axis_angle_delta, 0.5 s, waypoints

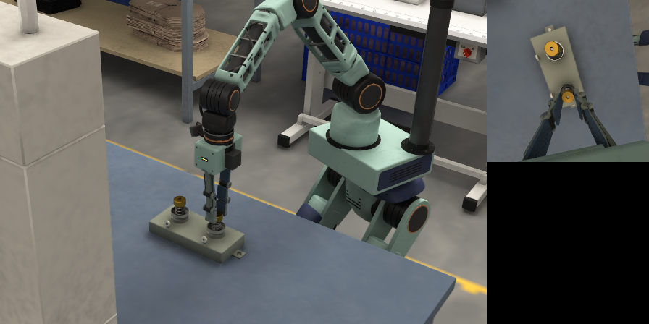R 565 128 98, 1 0 -100, -95 -31 0, 28. Base. Camera 1388 1325 1068, -52 -69 -50, -81 58 3

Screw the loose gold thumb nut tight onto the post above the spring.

rotation: 0.01 -0.01 -1.00 63.7; gripper: 1.7
base: 0.0 0.0 0.0
